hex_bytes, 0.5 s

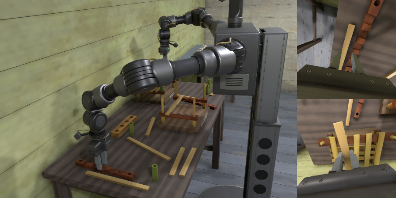R 96 470 1890, 0 100 0, -26 0 -97, 21. L -233 646 930, 1 100 0, 37 -1 93, 31. Base. Camera 715, -2 37 93, 100 6 0

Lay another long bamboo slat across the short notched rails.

800800800800800800FFF80C7C48997E681286FB7A800800800
